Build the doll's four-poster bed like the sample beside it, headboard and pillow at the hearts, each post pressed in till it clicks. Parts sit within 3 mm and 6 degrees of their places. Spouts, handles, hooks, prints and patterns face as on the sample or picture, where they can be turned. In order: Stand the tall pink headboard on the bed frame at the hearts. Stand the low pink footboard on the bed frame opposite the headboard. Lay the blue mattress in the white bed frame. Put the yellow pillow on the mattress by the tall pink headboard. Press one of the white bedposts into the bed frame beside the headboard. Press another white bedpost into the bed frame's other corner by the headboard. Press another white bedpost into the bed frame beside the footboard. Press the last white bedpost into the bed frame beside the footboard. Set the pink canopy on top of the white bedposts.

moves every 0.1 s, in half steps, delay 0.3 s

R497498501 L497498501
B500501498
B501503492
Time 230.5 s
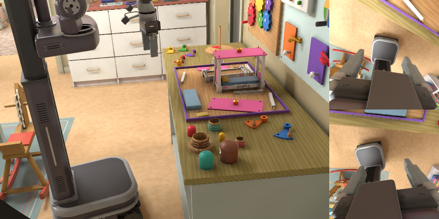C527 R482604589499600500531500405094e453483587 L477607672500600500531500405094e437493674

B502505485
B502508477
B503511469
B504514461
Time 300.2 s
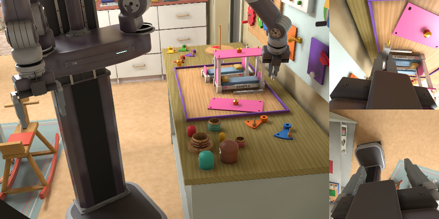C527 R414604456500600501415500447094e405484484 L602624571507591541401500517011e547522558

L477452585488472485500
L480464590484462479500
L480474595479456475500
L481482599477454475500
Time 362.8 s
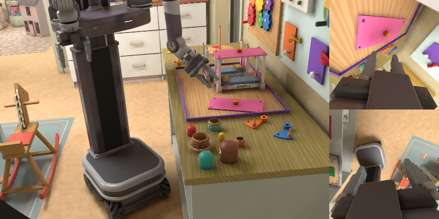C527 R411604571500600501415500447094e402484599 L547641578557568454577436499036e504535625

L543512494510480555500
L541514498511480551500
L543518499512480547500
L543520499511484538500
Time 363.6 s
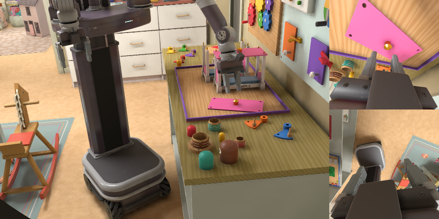C527 R411604571500600501415500447094e402484599 L566649574507596474598498520036e525549628

L497508501
hold
hold
hold
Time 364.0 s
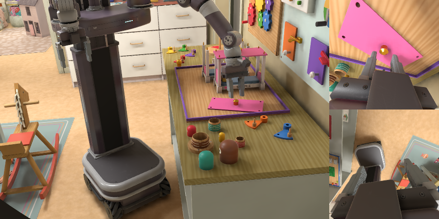C527 R411604571500600501415500447094e402484599 L567654574505597475598500521036e525556629

hold
hold
L497496501
hold
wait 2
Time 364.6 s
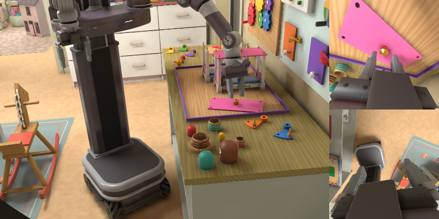C527 R411604571500600501415500447094e402484599 L567654574505597475598500521036e525556629

L497506501
L497514501
L497524501
L498528499
L498526499
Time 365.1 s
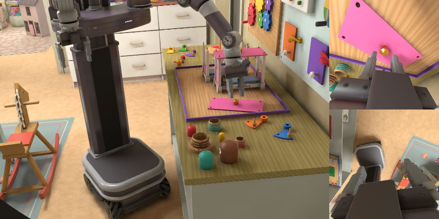C527 R411604571500600501415500447094e402484599 L567655574505597475598500521036e525558629

L497518501
hold
hold
hold
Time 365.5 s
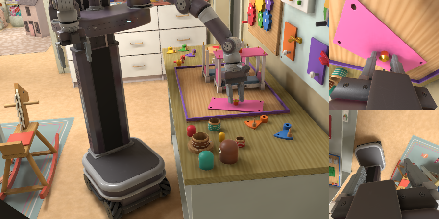C527 R411604571500600501415500447094e402484599 L566660573505597475598500521036e524565630

L499498502499500502479
hold
hold
hold
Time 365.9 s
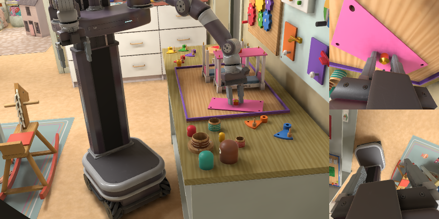C527 R411604571500600501415500447094e402484599 L566661573505597475598500521036e524566630

L497496501
L497488501
L499474502498498499500
L500452506499498497500
L498432510499496497500
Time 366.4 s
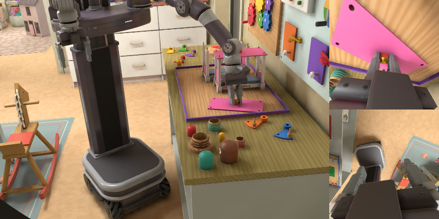C527 R411604571500600501415500447094e402484599 L566661573505597475598501521022e524565630

L500416513497492497500
L501408515496488494500
L502402518494486493500
L501402520494484493500
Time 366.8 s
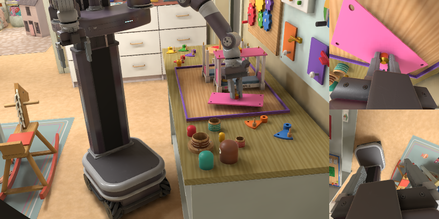C527 R411604571500600501415500447094e402484599 L567650574507596474597499523022e526547629

L502404522495484496500
L502408524498484499500
L500412534499484502500
L499416544501484503500
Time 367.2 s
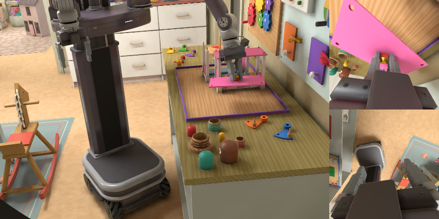C527 R411604571500600501415500447094e402484599 L568630578515594470594496534022e524525632

L497428561502484505500
L496440573504484506500
L494458585506484507500
L493474593505484508500
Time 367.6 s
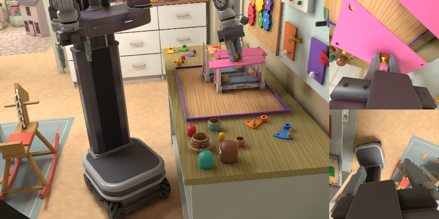C527 R411604571500600501415500447094e402484599 L568613585518594471589497545022e521509639

L493488595505486508500
L495494596506490507500
L495498596
L496498597
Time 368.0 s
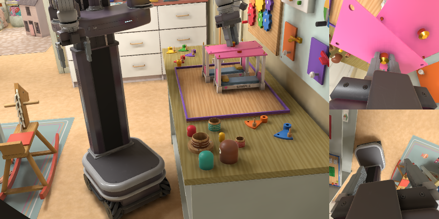C527 R411604571500600501415500447094e402484599 L567605604516596476584500555022e520499649

L496500597
L499502596
L501502596
L503502595
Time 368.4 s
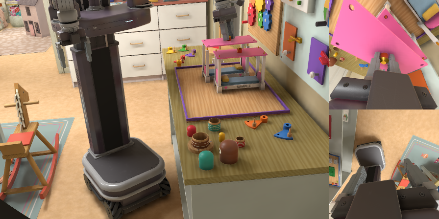C527 R411604571500600501415500447094e402484599 L567605621515596478582500557022e520496657

L505506591
L504514587
L503524563
L501532539
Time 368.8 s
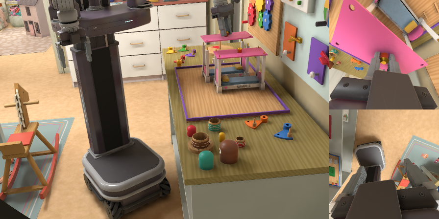C527 R411604571500600501415500447094e402484599 L568606643515597478582501557022e521493670

L500532517
L500524506
L497512501
L497502501
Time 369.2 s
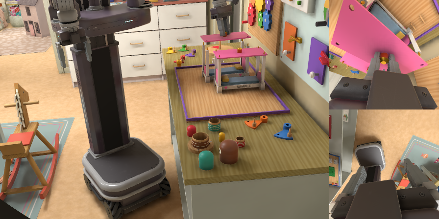C527 R411604571500600501415500447094e402484599 L569611655514597479582501557022e525497675

hold
hold
L497500501
L498504499
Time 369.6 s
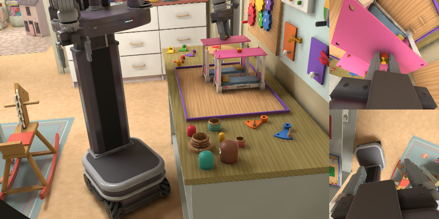C527 R411604571500600501415500447094e402484599 L569614655514597479582500557022e526499675

L498506499
L497506501
L497506501
L497508501
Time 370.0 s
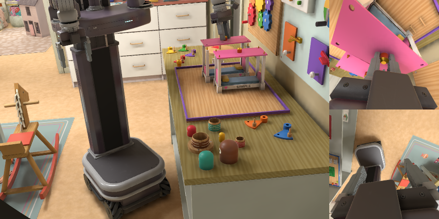C527 R411604571500600501415500447094e402484599 L569615655514597479582500557022e526499675

L497508501
L499508502
L497508501
L497506501
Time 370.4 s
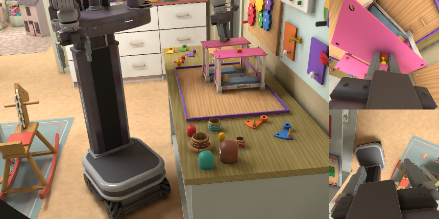C527 R411604571500600501415500447094e402484599 L569617655514597479582500557022e527501675

L497506501
L497506501
L497504501
L497502501
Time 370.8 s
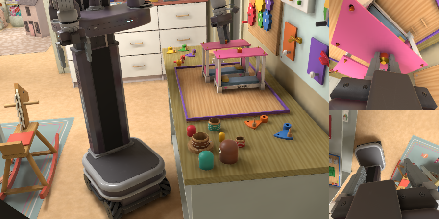C527 R411604571500600501415500447094e402484599 L569620655514597479582500557022e528503674

L497498501
hold
hold
hold
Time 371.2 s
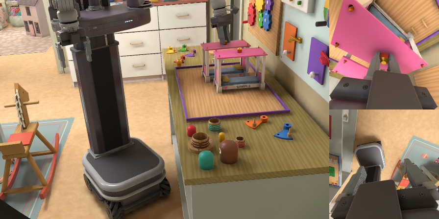C527 R411604571500600501415500447094e402484599 L569620655514597479582500557022e528503674

hold
hold
L499498502500500500513
hold
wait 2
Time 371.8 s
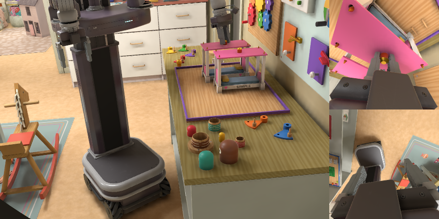C527 R411604571500600501415500447094e402484599 L569620655514597479582501557035e528503674

hold
L496490500
L496480500
L493468502501500503500
L486456503501500509500
L472450507504500518500
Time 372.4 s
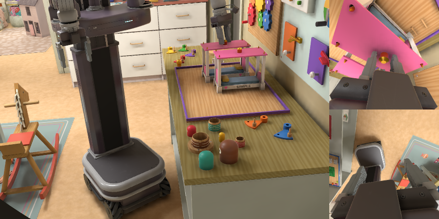C527 R411604571500600501415500447094e402484599 L569618655514597479582500558035e527502675

L455446511507500528500
L438440518508500524500
L428434522505500515500
L429434521500500496500
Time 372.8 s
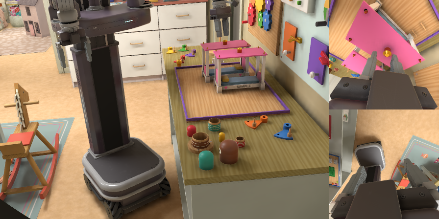C527 R411604571500600501415500447094e402484599 L564608656503598482581509558035e524494675

L438440518493500478500
L450454514492500476500
L462470511496500482500
L478486509498500489500
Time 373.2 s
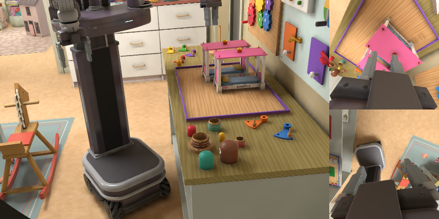C527 R411604571500600501415500447094e402484599 L552597660502598482581508558035e514484678

L490500505
hold
hold
hold
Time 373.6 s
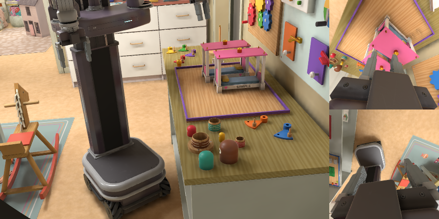C527 R411604571500600501415500447094e402484599 L545591662515597479582500558035e499478681

hold
hold
hold
hold
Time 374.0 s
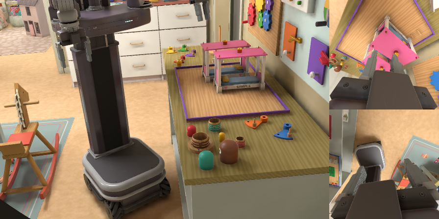C527 R411604571500600501415500447094e402484599 L545592662514597479582500558035e499478681

hold
hold
hold
hold
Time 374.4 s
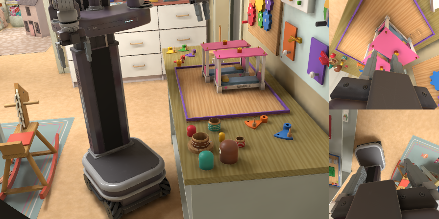C527 R411604571500600501415500447094e402484599 L545592662514597479582501558035e499478681

hold
hold
hold
hold
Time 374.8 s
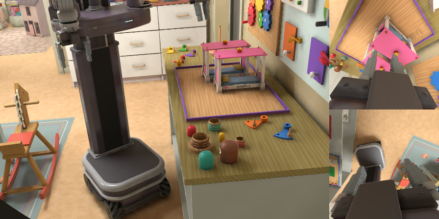C527 R411604571500600501415500447094e402484599 L545592662514597479582501558035e499478681

done
